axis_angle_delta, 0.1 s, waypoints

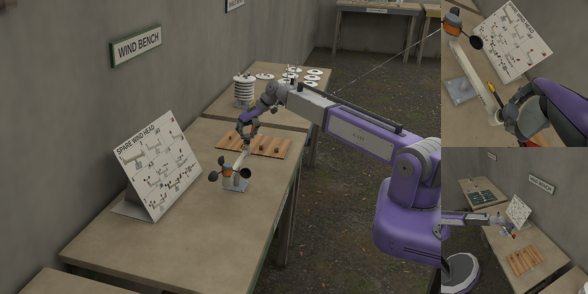R 707 -301 171, 1 -6 -100, 91 42 -2, 27, tips 15 26 122, 24 68 123, 6 68 123, -8 29 70, -16 30 60. Base. Camera 180 1304 938, 34 -83 -44, -92 -38 2

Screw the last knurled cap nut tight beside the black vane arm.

position: 0.1 0.0 0.1; rotation: -0.01 0.00 -1.00 26.8; gripper: 1.3; thumb: 0.4 3.2 -1.4; index: -0.2 -1.5 -0.4; middle: 0.0 -1.7 -0.7; ring: 0.0 -0.1 -0.4; little: 0.0 0.0 -0.2
base: 0.0 -0.1 0.0
